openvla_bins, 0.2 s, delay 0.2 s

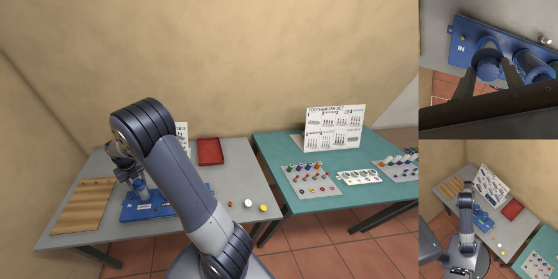R -333 197 706, 0 75 66, 73 -45 51, 47. Base. Camera 790, 0 -74 -67

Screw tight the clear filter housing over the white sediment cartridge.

128 128 128 128 128 128 3 128 128 128
